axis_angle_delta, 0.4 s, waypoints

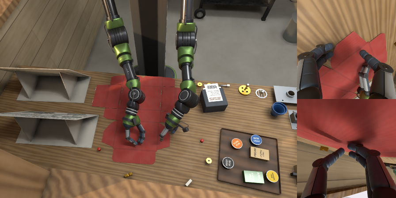R 799 11 27, 68 31 -66, -59 77 -26, 8, tips 0 -14 145, 12 11 146, -12 12 146. L 755 159 37, 26 -22 -94, 73 -59 34, 65, tips 0 42 145, 12 -40 146, -12 -40 146. Base. Camera 1144 141 1057, -50 -8 -86, -8 100 -4

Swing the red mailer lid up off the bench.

right position: -0.2 -0.1 -1.3; rotation: -0.06 -0.46 -0.89 0.1; gripper: 1.1; thumb: 0.0 0.0 0.0; index: 0.0 0.5 0.2; middle: 0.0 0.0 0.0
left position: 0.0 0.1 -0.9; rotation: 0.18 -0.70 0.69 0.3; gripper: 6.6; thumb: 0.0 0.0 0.0; index: 0.0 0.0 0.0; middle: 0.0 0.0 0.0
base: 0.0 0.0 0.0
